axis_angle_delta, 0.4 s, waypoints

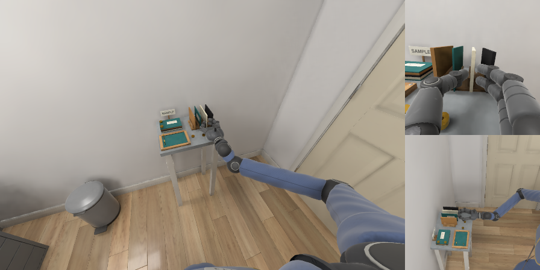R 876 -146 59, 98 19 0, 19 -98 0, 16, tips 0 -20 176, 15 18 178, -15 18 178. Base. Camera 139 -17 589, 75 -10 -65, -13 -99 0

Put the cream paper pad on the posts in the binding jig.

position: 1.3 0.4 0.0; rotation: -0.72 0.60 -0.36 0.4; gripper: 1.6; thumb: 0.0 0.0 0.0; index: 0.0 0.1 0.0; middle: 0.0 0.1 0.0
base: 0.0 0.0 -0.1
